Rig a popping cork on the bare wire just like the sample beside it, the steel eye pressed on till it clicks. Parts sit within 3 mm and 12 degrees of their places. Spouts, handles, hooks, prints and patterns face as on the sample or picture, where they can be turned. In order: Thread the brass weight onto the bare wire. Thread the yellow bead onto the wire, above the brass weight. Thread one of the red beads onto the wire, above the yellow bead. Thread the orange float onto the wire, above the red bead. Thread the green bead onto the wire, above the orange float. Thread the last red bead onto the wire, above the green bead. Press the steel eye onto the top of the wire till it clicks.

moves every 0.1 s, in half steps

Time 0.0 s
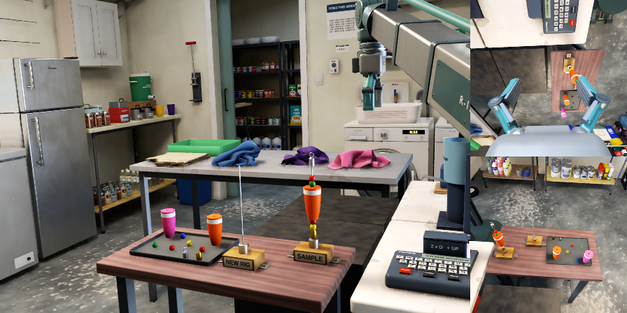C509 R586521537500600500455500411096e585472513

hold
R490498501500502500500
R473496500502506501500
R444498502503512503500
R414502505504520507500
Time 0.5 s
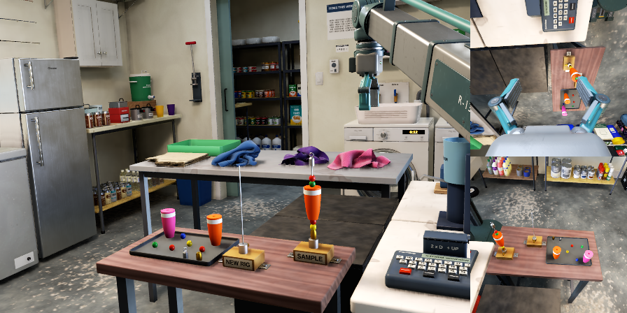C509 R582520537499600500453500412096e583471513

R387510507507528510500
R369518508508536512500
R360522507510542514500
R358526507511546515460
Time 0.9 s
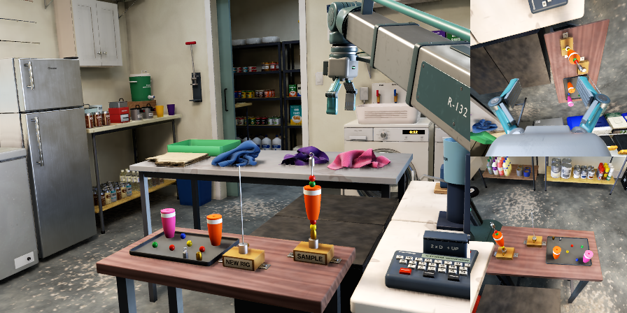C509 R564522538494600505438500421096e569473511

R362530506513548515460
R368532504515548514460
R373532503514548512500
R377532502516548512460
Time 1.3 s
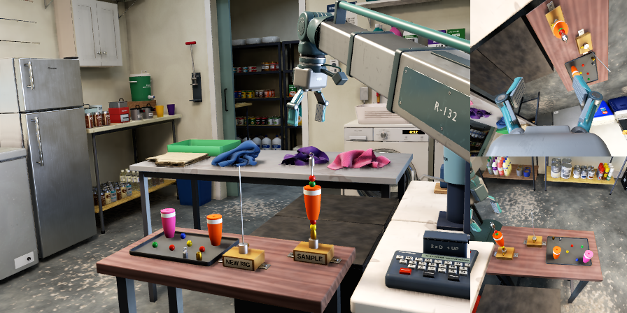C509 R542527539490598514420500440079e553478507

R379534501516548512460
R381536500517548509460
R382538498517548509500
R384540495519548507500
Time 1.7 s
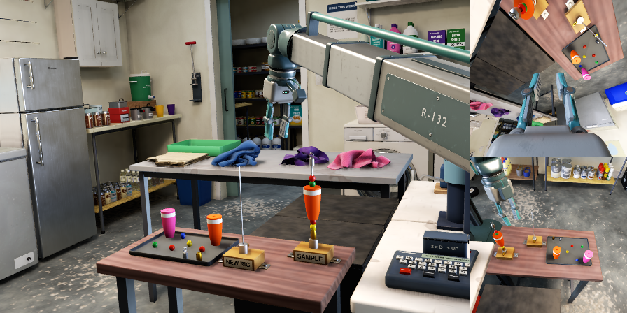C509 R523533539490596525407500463025e536484501

R385542493519546507500
R387544492518546505500
R386548490520548504500
R386554489520548502500
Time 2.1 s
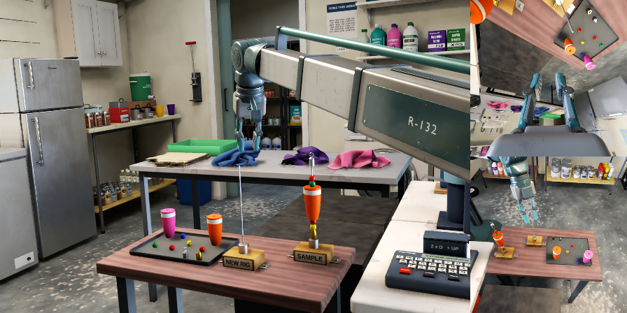C509 R506540538496593537401500488026e518492494

R385560485519548501500
R385566480519548501500
R388574475518548499500
R392586468518546499500
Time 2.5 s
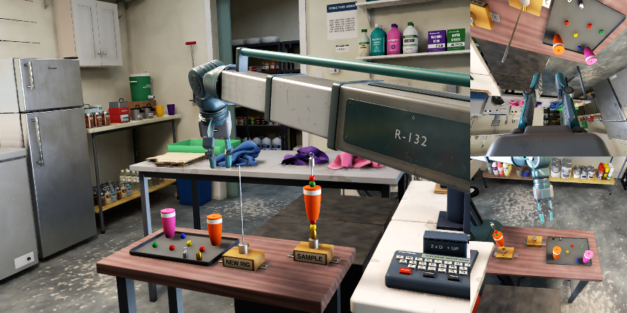C509 R488550535507589546401500514026e497503488

R403598462518544497500
R418610456515542495500
R438620454513536496500
R461630453511530497500
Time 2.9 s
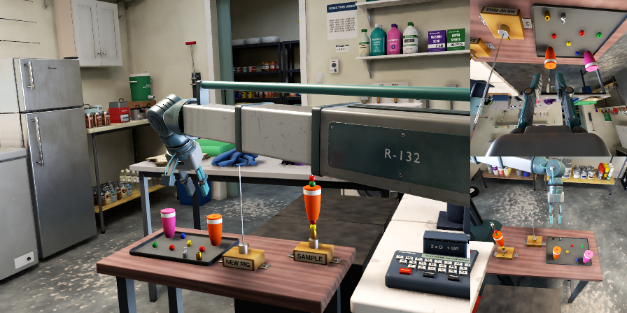C509 R474566529520584550407500537026e478519481

R483630459508520498500
R499626469504512499500
R506608477
R509586487
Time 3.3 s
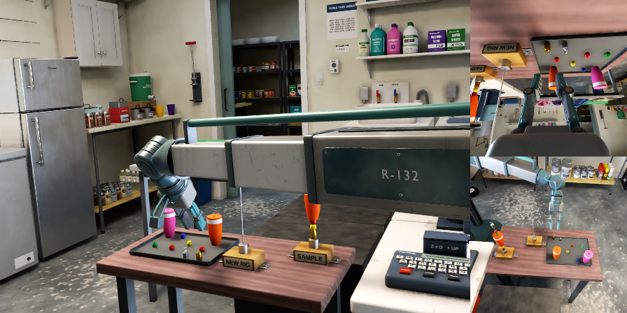C509 R472586523526582551411500545026e474538475

R507558494
hold
hold
hold
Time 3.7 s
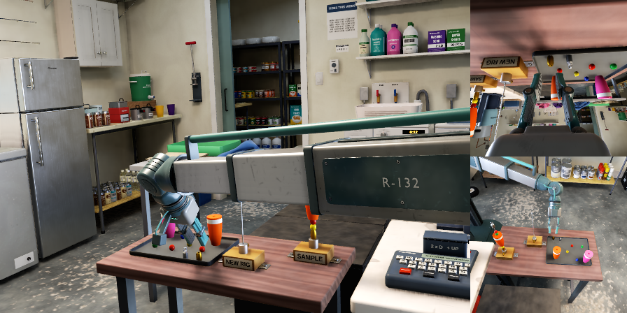C509 R473593522526582551411500545026e475544475

hold
R502514506
R502530512
R503546518
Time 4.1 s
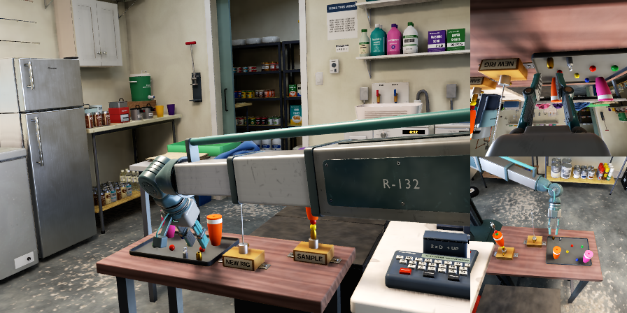C509 R473596523526582551411500545026e475545475

R504554520
R503550516
R501540510
R499528504
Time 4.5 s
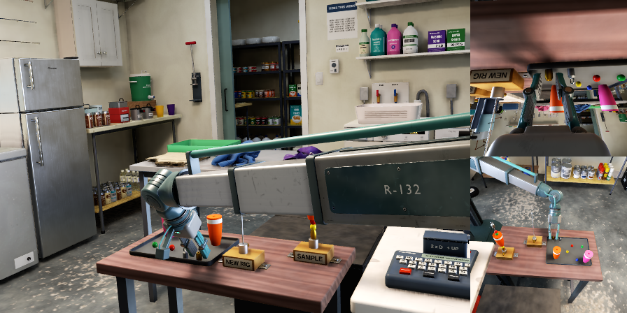C509 R474603526526582551411500545026e475552478

R501518502
hold
hold
hold
R500500500500500500484
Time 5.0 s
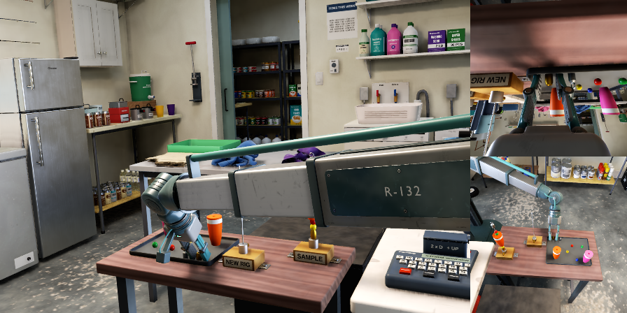C509 R474605526526582551411500545026e475554478

hold
hold
hold
hold
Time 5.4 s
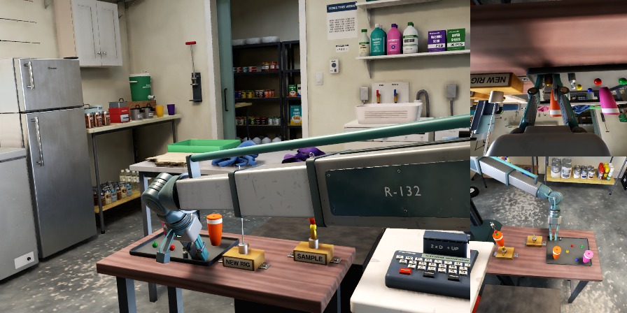C509 R474605526526582551411500545014e475554478

hold
R500500500500500500495
hold
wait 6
R501484498
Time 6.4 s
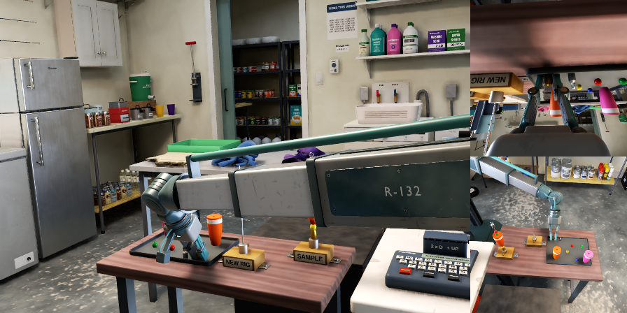C509 R474605526526582551411500545014e475554478

R504466493
R509440483500504500500
R517418472500510500500
R524398463500520500500
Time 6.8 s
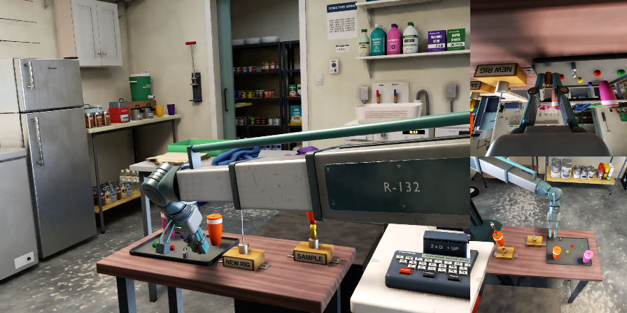C509 R475598524527582551412500547014e476547476

R532382459500528500500
R538376459500534500500
R543372464500538500500
R548372471500542500500
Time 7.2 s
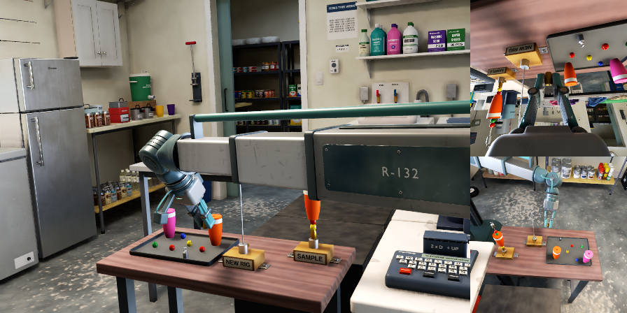C509 R480579518534582546420500560013e477531473

R552370478500542500500
R557372487499542498500
R559372495499538498500
R562376506499534498500
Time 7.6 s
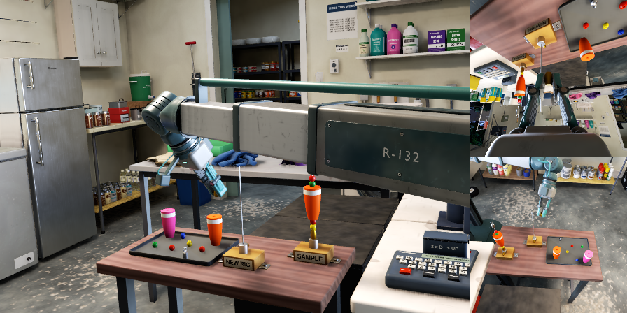C509 R488558515543582537436500577013e480513475

R563382516499526498500
R559400524
R552422528502508499500
R541456525502504499500
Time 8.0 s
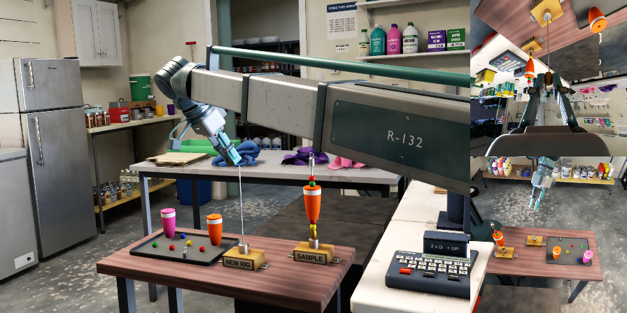C509 R498542518548582531445500583014e486499480

R529484520
hold
hold
hold
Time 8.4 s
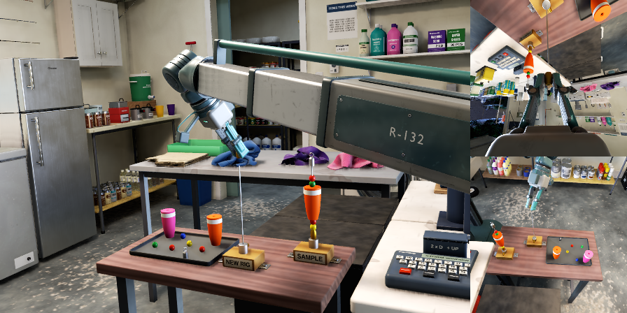C509 R501540521548582531445500584014e489497483

hold
R500514500
R500528500
R500536500
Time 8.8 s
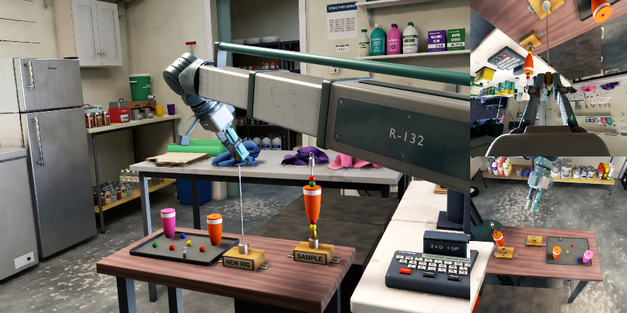C509 R502542521548582532445500584014e489498483

R500536500
R500532500
R500532500
R500542500
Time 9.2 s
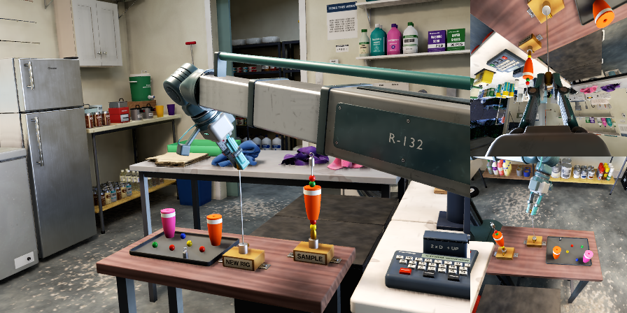C509 R501547521548582532445500584014e489503482

R500560500
R500584500
R500602500
R500616500
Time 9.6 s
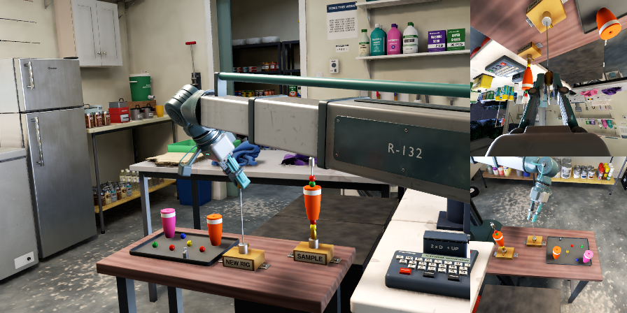C509 R501560521548582532445500584013e489513482

R500620500
R500624500
R500622500
R500616500
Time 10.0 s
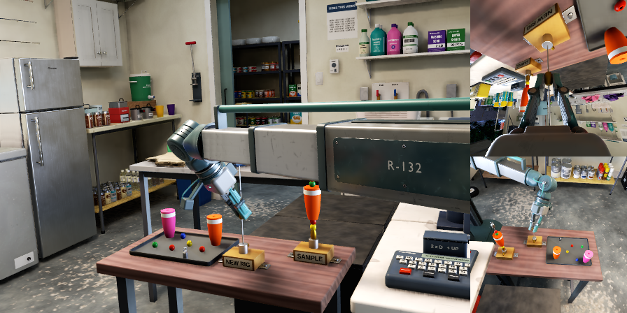C509 R501580521548582532445500584013e489530482

R500602500
R500580500
R500556500498500501511
R500532500
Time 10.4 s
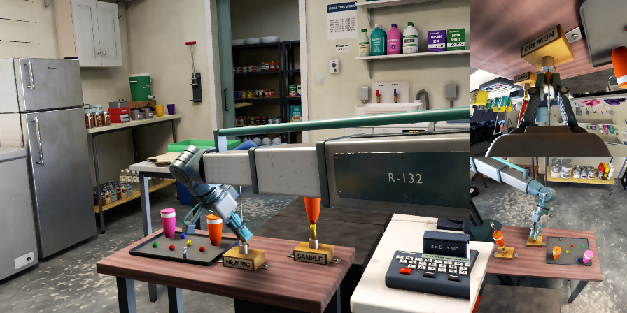C509 R501592521548582531445500584014e489542483

R500516500
hold
hold
hold
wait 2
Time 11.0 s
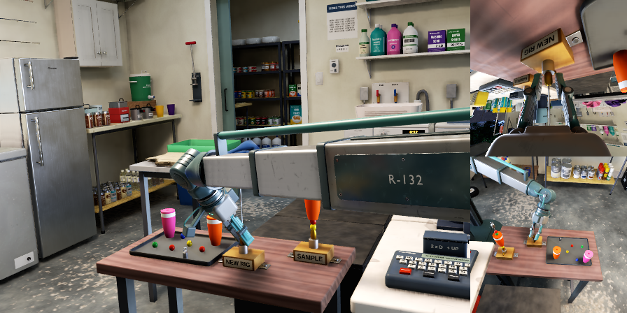C509 R501593521548582531445500584025e489544483

R488488495
R474476489
R447458489
R424446498
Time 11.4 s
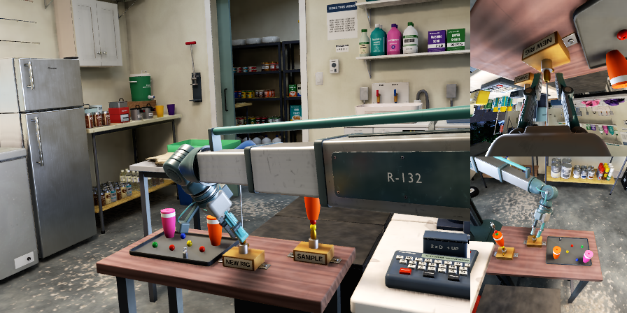C509 R497589519548582531445500584025e486541482

R402448521
R389460548
R388478578
R393498597
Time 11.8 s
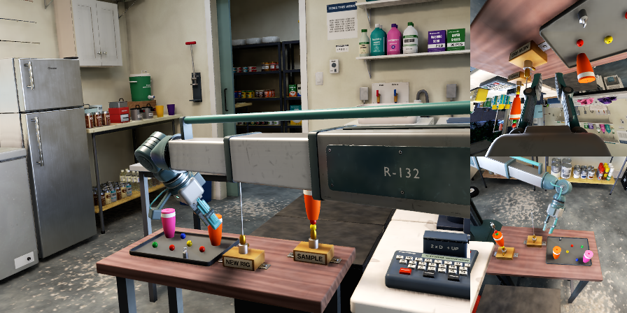C509 R480583527548582531445500584025e471535488

R404516611
R416532615
R429546611
R442556599
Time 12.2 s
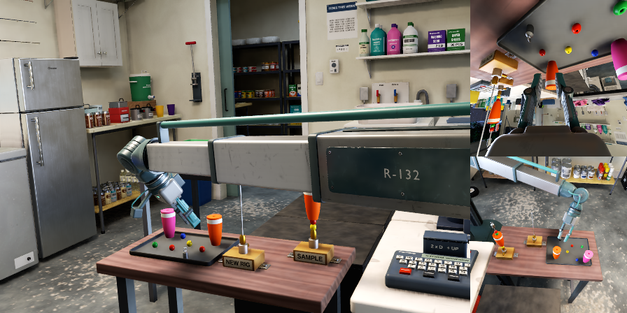C509 R467588544548582531446501584025e457538506

R457556573
R473548548
R487532525
hold
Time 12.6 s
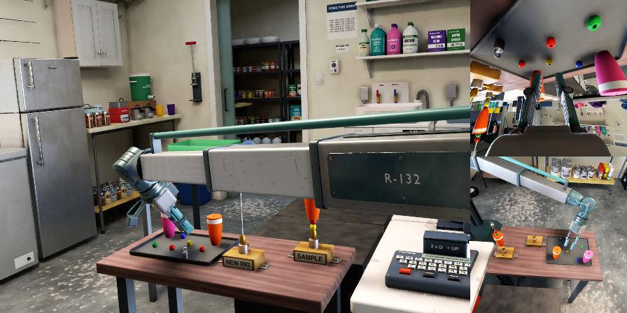C509 R462595552548582531446501584025e451546515

hold
hold
hold
R503512503
R508524506
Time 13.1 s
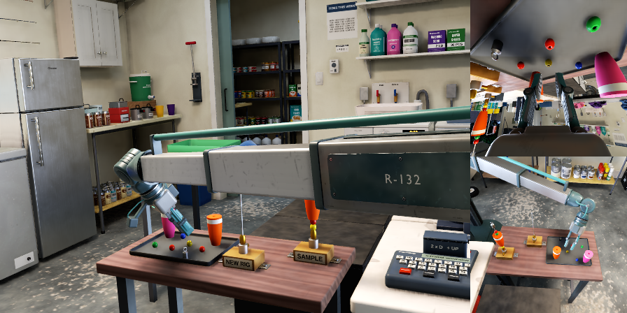C509 R463596553548582531445500584025e451547515

R513538509
R513542509
R511540507
R507534504
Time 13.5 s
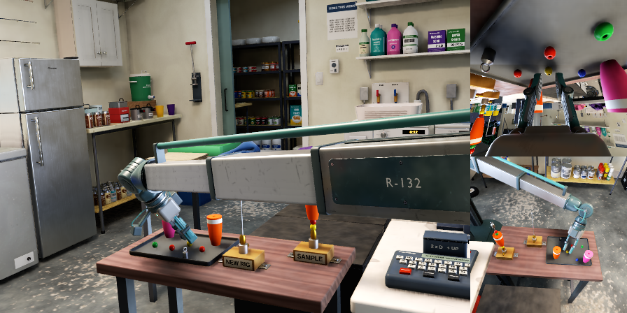C509 R464603554548582531446500584025e452552517

R505524503
R502514501
hold
hold
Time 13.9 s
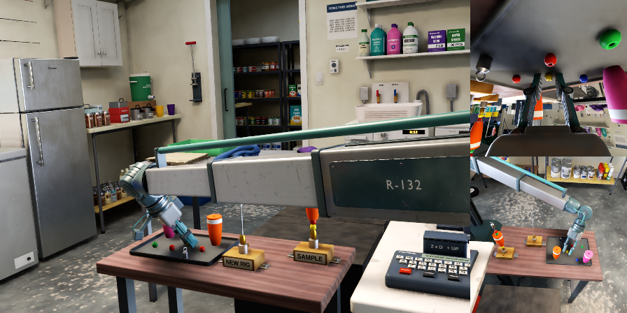C509 R465605554548582531445500584025e453555517

R500500500500500500485
hold
hold
hold
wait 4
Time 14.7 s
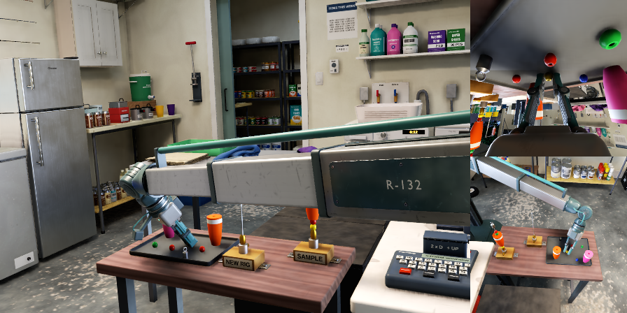C509 R465605554548582531445500584014e453555517

hold
hold
R500500500500500500495
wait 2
R500482500
R502462499
R508428493
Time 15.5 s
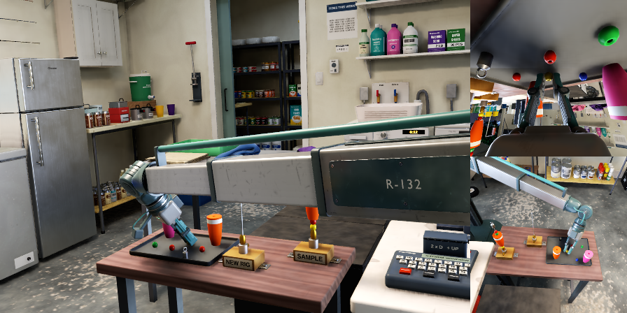C509 R465603554548582531445500584014e453553517

R516402485
R528380475
R536368466
R547366456
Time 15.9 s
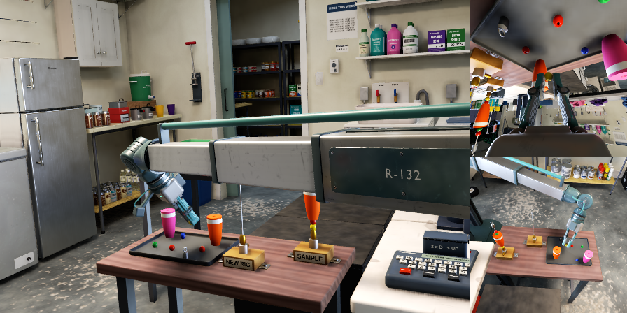C509 R468586551548582531445500584014e456538514

R554368450
R562374444
R567378438
R572384434
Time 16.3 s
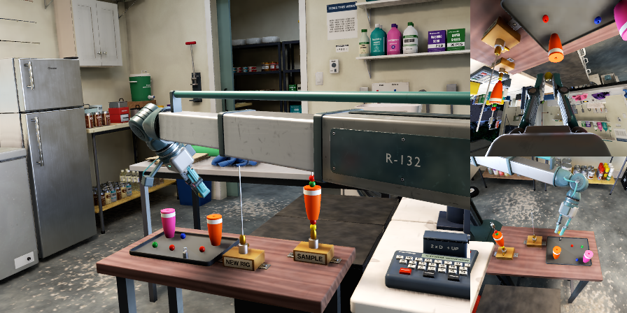C509 R477566543548582531445500584014e465520505

R575388431
R580394426
R581400423
R581414423
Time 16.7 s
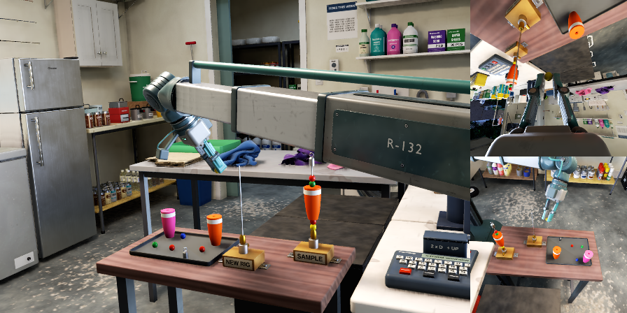C509 R489549532548582531445500584014e477504494

R577432431
R563460445
R545484461
R525500478
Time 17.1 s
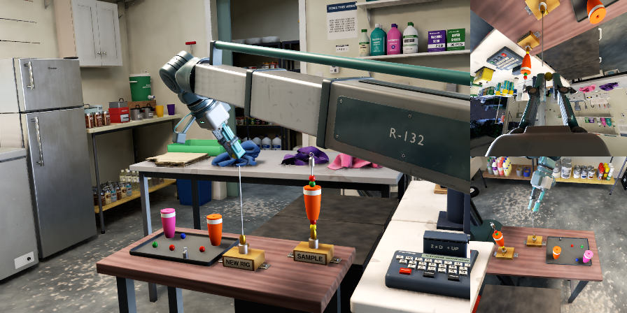C509 R500540522548582531445500584014e487497484

hold
hold
hold
hold
R500510500
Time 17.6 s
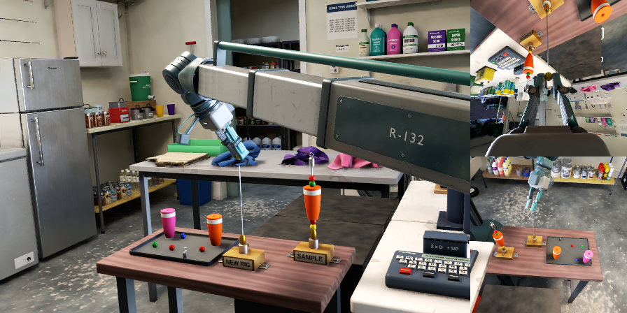C509 R501541521548582531445500584014e489498483

R499522498
R499528498
R499528498
R500530500
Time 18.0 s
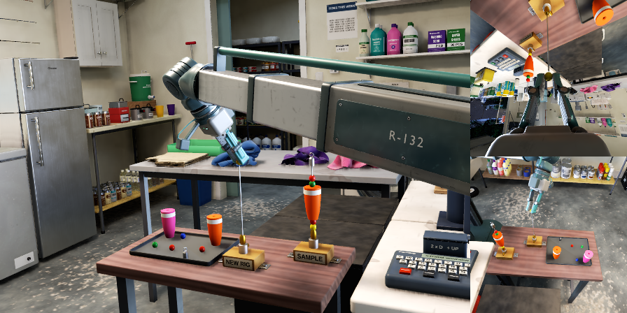C509 R501544521548582531445500584014e489501483

R500538500
R500558500
R500580500
R500602500
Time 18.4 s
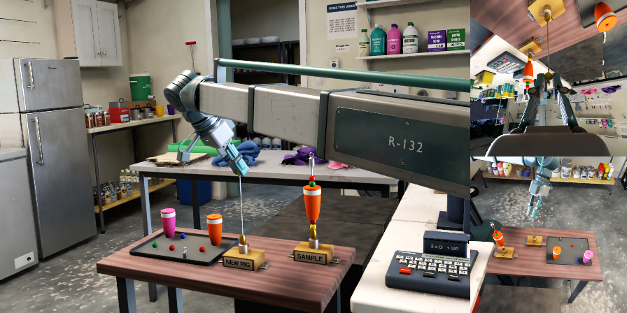C509 R501552521548582531445500584014e489508483

R500616500
R500624500
R500626500
R500618500
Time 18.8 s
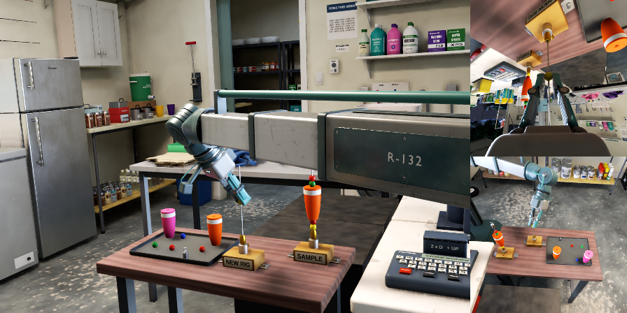C509 R501571521548582531446500584014e489524483

R500604500
R500582500
R500558500501500502511
R500534500
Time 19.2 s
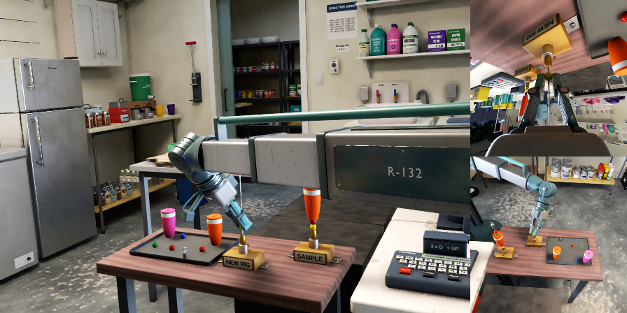C509 R501585521548582531446500584014e489537483

hold
R500506500500500500500
hold
hold
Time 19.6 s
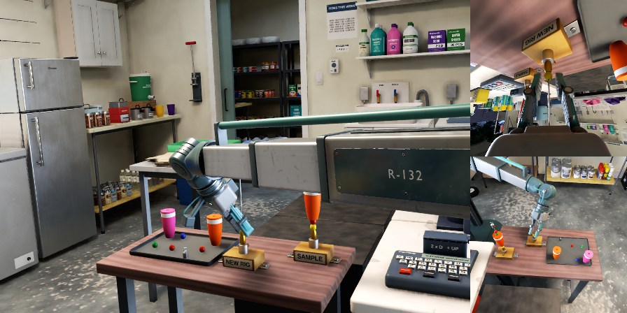C509 R501587521548582531446500584025e489538483

hold
R483498493
R464494486
R431492487
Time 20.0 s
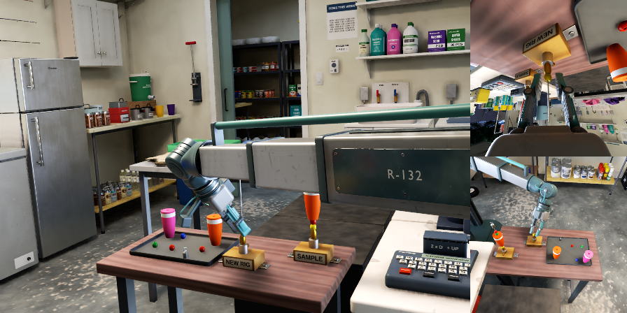C509 R498587519548582531446500584025e487538482

R405490495
R382492517
R372496539
R368502561
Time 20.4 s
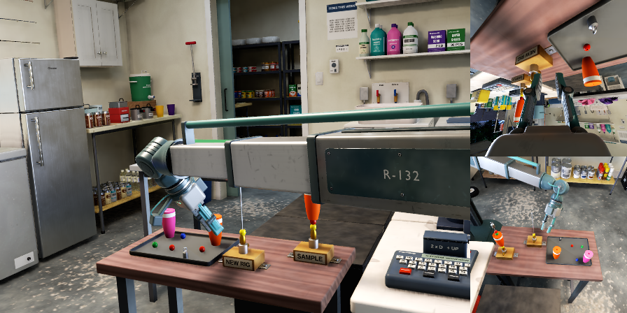C509 R481586522548582531446500584025e472537484

R373508576
R378514587
R386522593
R399532593
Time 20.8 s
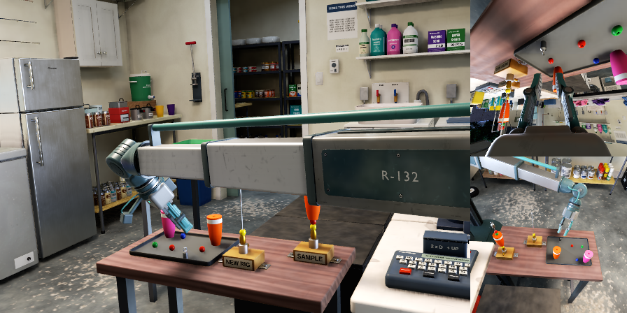C509 R462588535548582531446500584025e453539497

R413540587
R437542567
R459540546
R480528523
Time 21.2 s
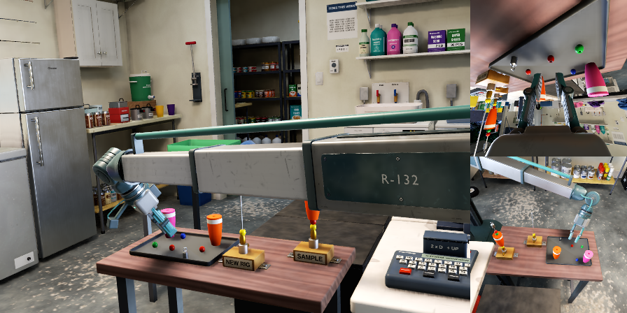C509 R452594546548582531446500584025e441545509

hold
R497506503
hold
hold
R505512503
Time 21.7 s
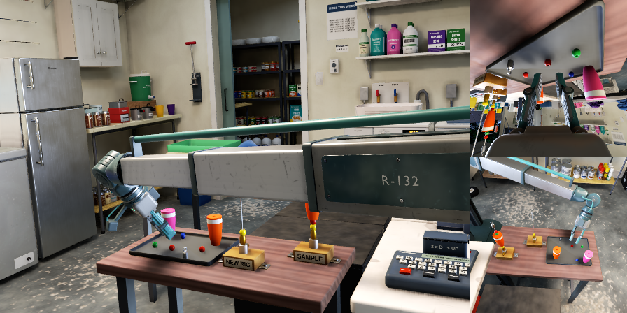C509 R451596547548582531446500584025e440546510

R510526505
R513538509
R513544509
R511540507
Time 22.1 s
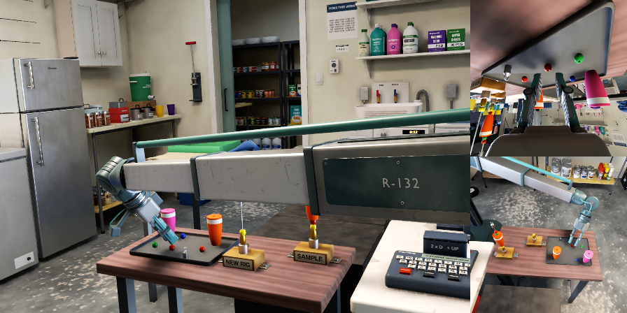C509 R452600548548582531446500584025e442551511

R507534504
R505524503
hold
hold
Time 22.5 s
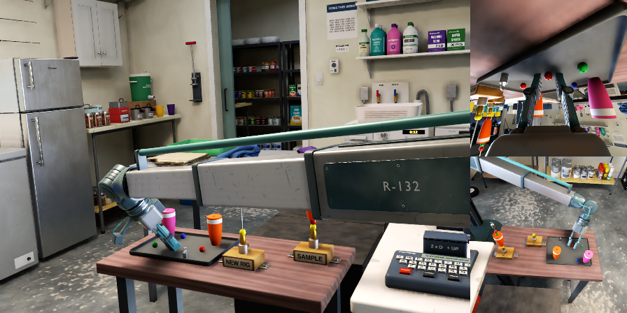C509 R454605548548582531446500584025e443555512

R500502500
R500502500500500500485
hold
hold
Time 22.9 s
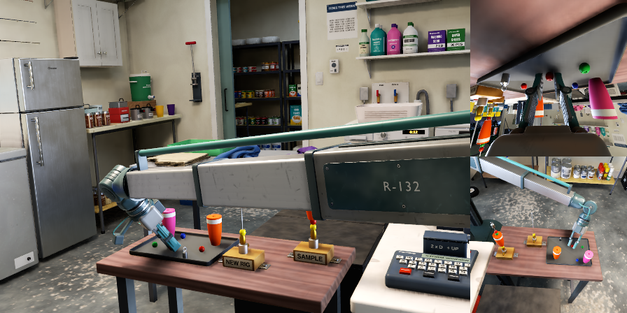C509 R454605548548582531446500584015e443555512

hold
hold
hold
R500500500500500500496
R500500500500500500505
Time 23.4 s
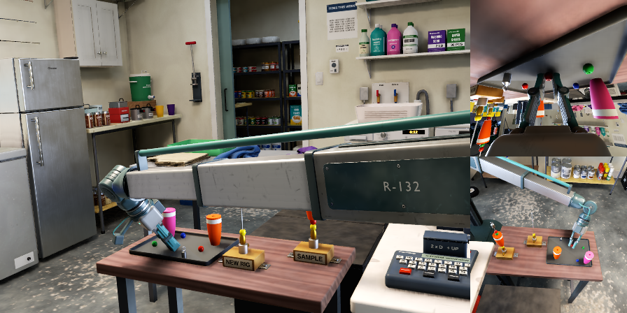C509 R454605548548582531446500584013e443555512

hold
hold
R505484496
R512464492
R526436484
